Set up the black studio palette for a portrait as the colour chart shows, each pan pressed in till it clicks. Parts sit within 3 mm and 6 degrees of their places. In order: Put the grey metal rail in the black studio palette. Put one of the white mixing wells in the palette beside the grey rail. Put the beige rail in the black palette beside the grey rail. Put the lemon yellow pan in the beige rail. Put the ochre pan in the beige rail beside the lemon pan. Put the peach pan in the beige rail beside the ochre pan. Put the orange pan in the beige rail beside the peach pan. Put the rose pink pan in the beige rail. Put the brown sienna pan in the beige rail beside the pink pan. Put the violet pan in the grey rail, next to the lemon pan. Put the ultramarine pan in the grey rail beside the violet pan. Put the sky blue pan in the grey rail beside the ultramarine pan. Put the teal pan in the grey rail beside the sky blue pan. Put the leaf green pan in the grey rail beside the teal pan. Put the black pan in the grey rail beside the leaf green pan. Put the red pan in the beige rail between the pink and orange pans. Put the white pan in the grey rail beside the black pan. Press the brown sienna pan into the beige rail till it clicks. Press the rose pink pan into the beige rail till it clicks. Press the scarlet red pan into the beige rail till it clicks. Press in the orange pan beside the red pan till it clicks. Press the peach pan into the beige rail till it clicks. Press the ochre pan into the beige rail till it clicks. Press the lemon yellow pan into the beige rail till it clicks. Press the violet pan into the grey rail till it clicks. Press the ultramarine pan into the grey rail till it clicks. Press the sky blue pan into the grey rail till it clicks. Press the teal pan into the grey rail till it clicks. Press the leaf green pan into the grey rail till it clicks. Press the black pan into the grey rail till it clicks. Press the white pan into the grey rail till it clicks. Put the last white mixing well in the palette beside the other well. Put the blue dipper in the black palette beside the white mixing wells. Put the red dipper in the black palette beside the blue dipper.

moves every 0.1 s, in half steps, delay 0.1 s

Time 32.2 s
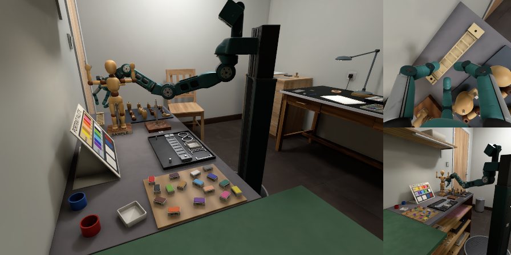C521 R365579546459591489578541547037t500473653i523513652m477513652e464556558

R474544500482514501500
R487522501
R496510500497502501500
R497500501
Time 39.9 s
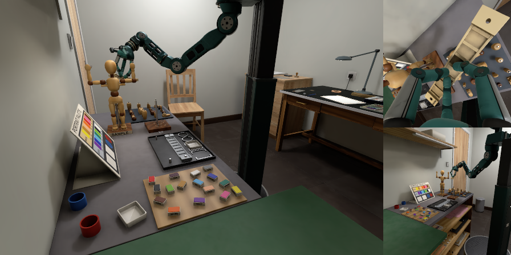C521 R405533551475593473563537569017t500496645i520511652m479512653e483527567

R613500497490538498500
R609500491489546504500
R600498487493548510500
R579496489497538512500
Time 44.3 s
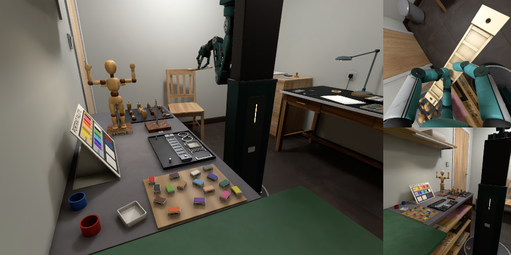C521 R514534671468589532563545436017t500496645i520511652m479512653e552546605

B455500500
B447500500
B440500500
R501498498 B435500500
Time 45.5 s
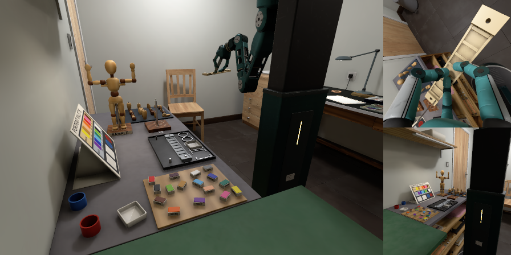C521 R542533600468589532562545437017t500496645i520511652m479512653e579546535

B462500500
B472500499
B484500499
B493500500
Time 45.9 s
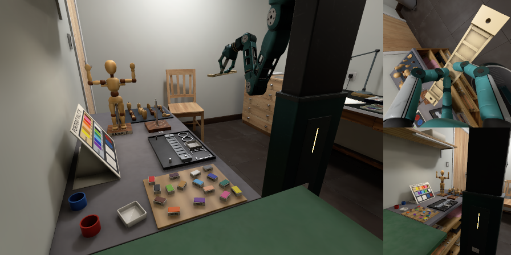C521 R547532586468589533562546437017t500496645i520511652m479512653e584546523

B500500504
B501500510
B501500518
B500500524
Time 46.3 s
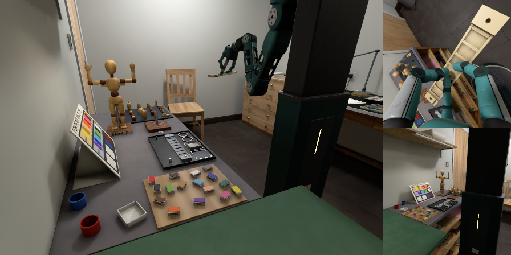C521 R546533586468589532563545437017t500496645i520511652m479512653e583546523

R500498496 B499500530
B499500536
R498500499500498500500 B500500543
B500500548
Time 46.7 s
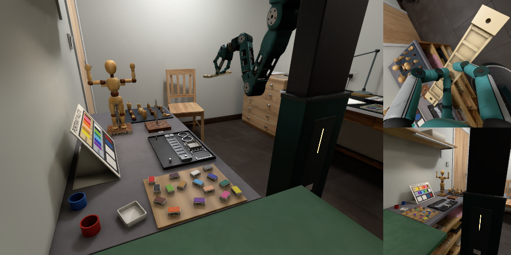C521 R537533581465589529568545442017t500496645i520511652m479512653e579546522

B500500553
B500500558
B500500564
B500500568
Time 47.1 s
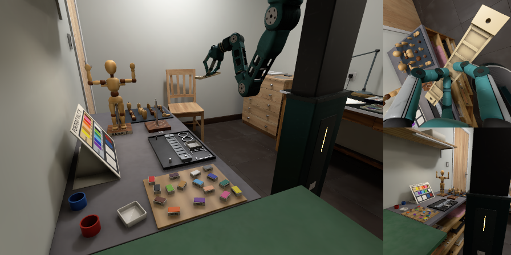C521 R520533570461589524576545454017t500496645i520511652m479512653e571546518

R498498499 B500500572
B500500576
B500500580
R501500498 B500500582
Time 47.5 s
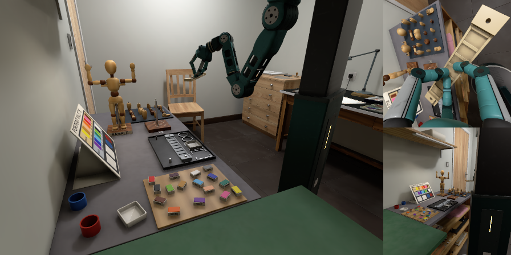C521 R498533549457589514585545472017t500496645i520511652m479512653e558546509

B500500585
B500500587
B500500589
B500500590
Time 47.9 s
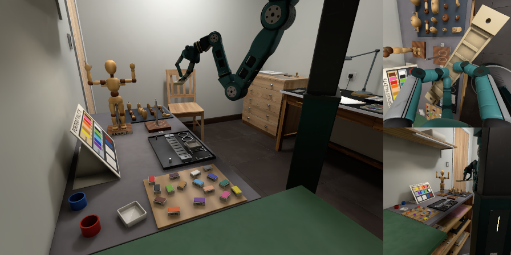C521 R483533526455589505589545491017t500496645i520511652m479512653e551546501

B500500592
B500500591
B500500591
B500500590
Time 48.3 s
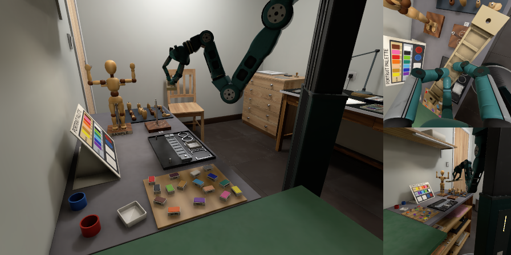C521 R471533491456589492588545517017t500496645i520511652m479512653e543546484

B500500590
B500500587
B500500585
B500500582
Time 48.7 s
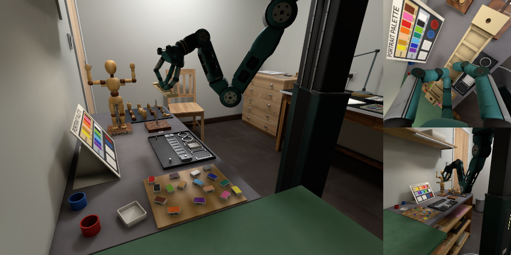C521 R469533458459589481581545538017t500496645i520511652m479512653e540546470

B500500579
B500500575
B500500571
B500500567
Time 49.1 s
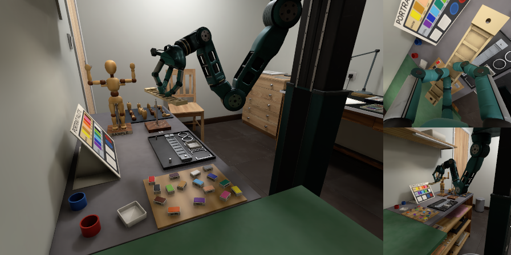C521 R474533429464589472570545555017t500496645i520511652m479512653e541546457

B500500563
B500500558
B500500552
R499500502 B500500547
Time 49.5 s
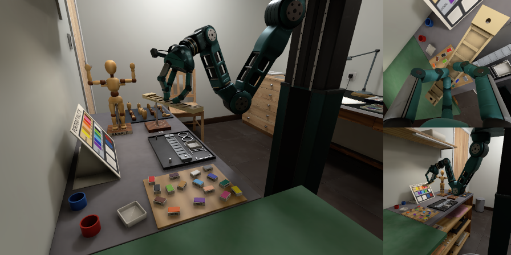C521 R483533408470589466559545566017t500496645i520511652m479512653e544546447

B500500541
B500500535
B500500528
R499498502 B500500522
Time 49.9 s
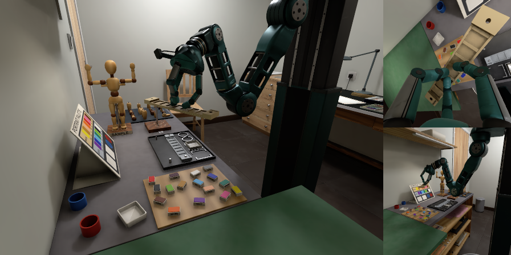C521 R490533395474589463552545573017t500496645i520511652m479512653e546546442

B500500516
B500500509
hold
hold
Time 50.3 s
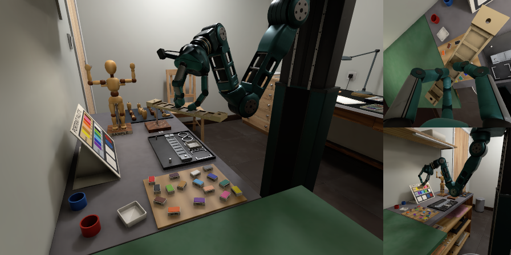C521 R493533391475589462549545575017t500496645i520511652m479512653e547546440

hold
hold
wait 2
R488500528500504500500
R473502556500510500500
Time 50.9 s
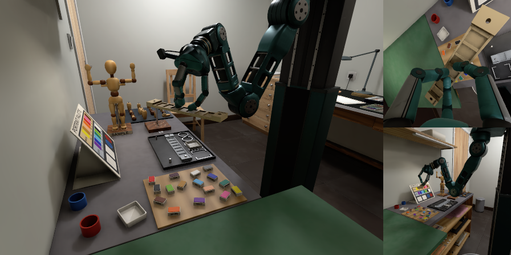C521 R492533393475589462549545574017t500496645i519511652m479512653e546546441

R461504584500516500500
R454506596500522500500
R452514599500526500500
R453522597500528500500
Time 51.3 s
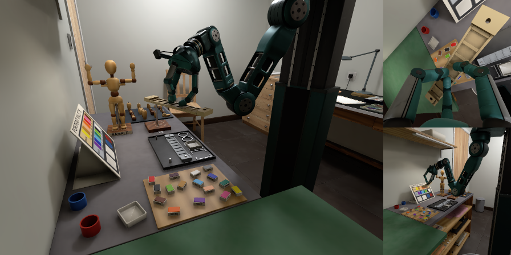C521 R483534411470589466559546566017t500496645i519511652m479512653e546547449

R456534596502528501500
R457542593502530501500
R461558585502530501500
R464570578500528500500
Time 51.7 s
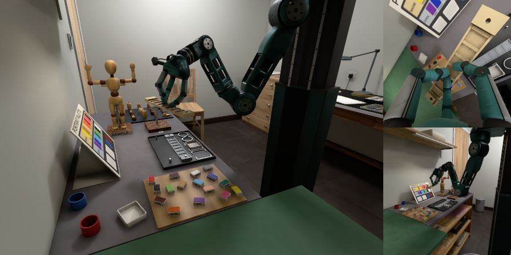C521 R475541428464589472570545555017t500496645i519511652m479512653e549549455

R469584567500526500500
R473592556502524501500
R480600541502520501500
R486606531502516501500
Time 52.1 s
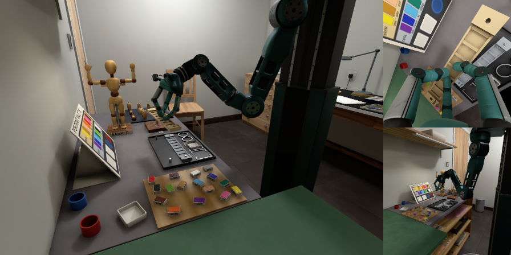C521 R468562443460589479580545540017t500496645i519511652m479512653e561553457

R492606518502512501500
R495598511502508501500
R498576504499504502500
R500554500
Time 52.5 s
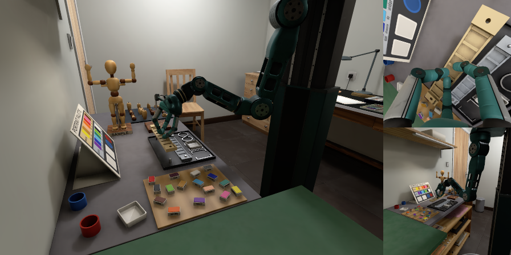C521 R467581446459589482582545536017t500496645i519511652m479512653e569554457

R501526498500502500500
R501508498
hold
hold
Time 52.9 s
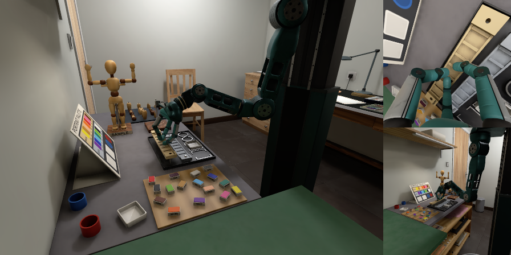C521 R467585446458589483582545535017t500496645i519511652m479512653e570555457

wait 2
R499506502498500499500
R497512501496500498500
R497512501
R500508500
R500508500
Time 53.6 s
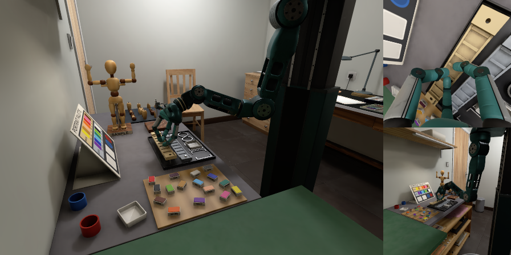C521 R467587446459589481583545534017t500496645i519511652m479512653e570555457

R501510498
R501508498
hold
hold
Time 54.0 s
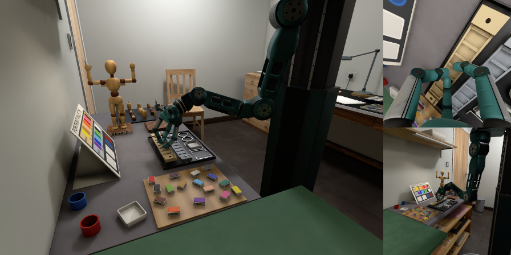C521 R467588446459589481582545534017t500496645i519511652m479512653e570555457

R500500500
hold
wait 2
R500506500
R500512500t500498501i481489490m520489490
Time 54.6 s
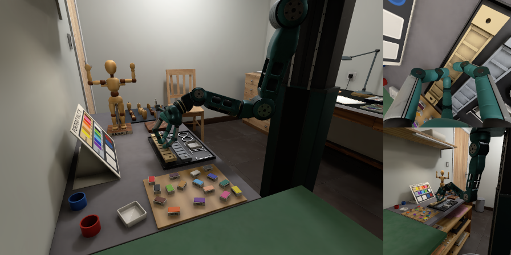C521 R467589446459589481583545534017t500496645i519511652m479512653e570555457

R500516500t500496502i483490491m518490491
R500512500t500496502i484491492m516491492
R502508501t500496502i485492493m515491493
R502504501i486492493m514492493
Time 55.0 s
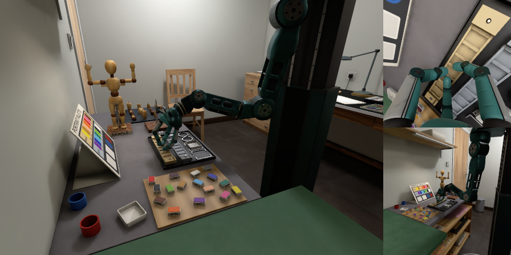C521 R467592446459589481583545534020t500492647i520511652m479512653e571555457

Rt500494502i490494495m510494495
R500498500t500487504i498499498m503498498
R500496500t500483504i504502500m497502500
Ri505503500
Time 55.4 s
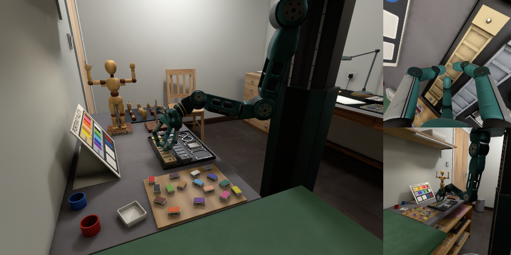C521 R467592446459589481583545534027t500482650i520512652m479512652e571555457

R500496500m496502500
R500496500i502501500m498501500
hold
hold
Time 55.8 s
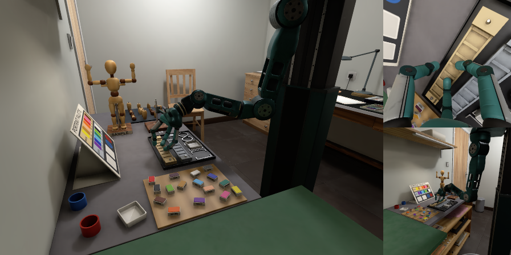C521 R467591446459589481582545534039t500473652i524514652m476514652e571555457

hold
R501484498500496500500
R504468495503490499500
R513464486509472495500
R525474474515454491500
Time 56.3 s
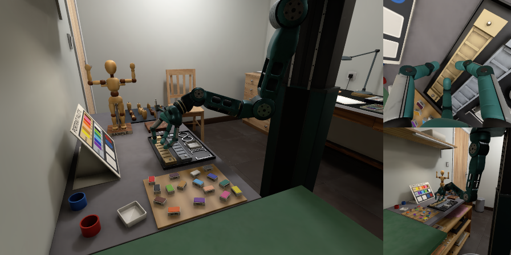C521 R468587445460590480581544539039t500473652i524514652m476514652e569554457

R536480457519440491500
R547486446521436492500
R555490439523434493500
R559494434524432495500
